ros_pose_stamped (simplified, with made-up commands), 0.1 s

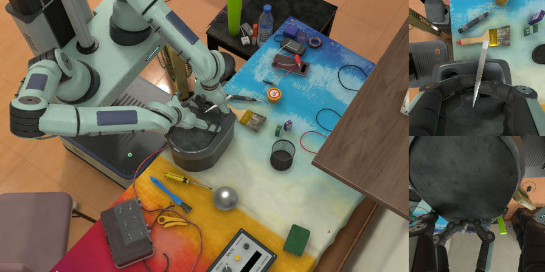R 533 -41 866, 0 62 -79, -100 8 6, 152, tips 0 -94 175, 15 92 177, -15 92 177. L 564 9 843, 0 3 -100, 100 -2 0, 0, tips 0 11 158, 15 -8 160, -15 -5 159. Camera 1104 -688 2341, -30 35 -89, 82 58 -4
right_pose: {position: {x: 0.5327, y: -0.0413, z: 0.8658}, orientation: {x: -0.635, y: 0.701, z: 0.243, w: 0.218}}
right_gripper: {position: 0.1523}
right_thumb: {thumb_x: 0.0000, thumb_y: -0.0942, thumb_z: 0.1753}
right_index: {index_x: 0.0152, index_y: 0.0925, index_z: 0.1773}
right_middle: {middle_x: -0.0152, middle_y: 0.0923, middle_z: 0.1767}
left_pose: {position: {x: 0.5642, y: 0.0093, z: 0.8435}, orientation: {x: -0.716, y: -0.698, z: -0.011, w: 0.012}}
left_gripper: {position: 0.0000}
left_thumb: {thumb_x: 0.0000, thumb_y: 0.0113, thumb_z: 0.1584}
left_index: {index_x: 0.0152, index_y: -0.0079, index_z: 0.1600}
left_middle: {middle_x: -0.0152, middle_y: -0.0054, middle_z: 0.1589}

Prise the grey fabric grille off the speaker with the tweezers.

right_pose: {position: {x: 0.5400, y: -0.0411, z: 0.8718}, orientation: {x: -0.635, y: 0.701, z: 0.243, w: 0.218}}
right_thumb: {thumb_x: 0.0000, thumb_y: -0.0943, thumb_z: 0.1753}
right_index: {index_x: 0.0152, index_y: 0.0928, index_z: 0.1772}
right_middle: {middle_x: -0.0152, middle_y: 0.0924, middle_z: 0.1766}
left_pose: {position: {x: 0.5636, y: 0.0092, z: 0.8449}, orientation: {x: -0.716, y: -0.698, z: -0.009, w: 0.010}}
left_gripper: {position: 0.0002}
left_thumb: {thumb_x: 0.0000, thumb_y: 0.0053, thumb_z: 0.1546}
left_index: {index_x: 0.0152, index_y: -0.0009, index_z: 0.1561}
left_middle: {middle_x: -0.0152, middle_y: -0.0030, middle_z: 0.1573}
